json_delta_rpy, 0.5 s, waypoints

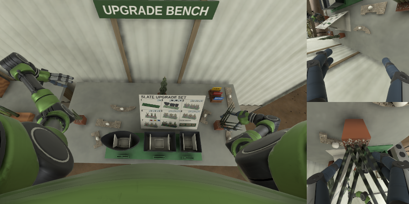R 364 -479 122, -10 72 -69, -99 -10 3, 68, tips 0 -44 145, 12 41 147, -12 42 146. L 536 531 320, 10 -71 -70, 11 71 -70, 119, tips 0 69 145, 12 -68 146, -12 -68 147. Base. Camera 95 0 997, 43 1 -90, 2 -100 0

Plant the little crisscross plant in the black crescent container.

{"right": {"position": {"x": -2.3, "y": 54.1, "z": 69.2}, "rotation": {"roll": 0.1, "pitch": 0.1, "yaw": 2.8}, "grip": 0.42, "thumb": {"thumb_x": 0.0, "thumb_y": 9.3, "thumb_z": -0.8}, "index": {"index_x": 0.0, "index_y": -9.6, "index_z": -0.9}, "middle": {"middle_x": 0.0, "middle_y": -6.2, "middle_z": -0.4}}, "left": {"position": {"x": 0.1, "y": 2.6, "z": 3.2}, "rotation": {"roll": -1.9, "pitch": 0.5, "yaw": -0.3}, "thumb": {"thumb_x": 0.0, "thumb_y": -0.5, "thumb_z": 0.1}, "index": {"index_x": 0.0, "index_y": 0.1, "index_z": 0.1}, "middle": {"middle_x": 0.0, "middle_y": 0.7, "middle_z": 0.1}}}
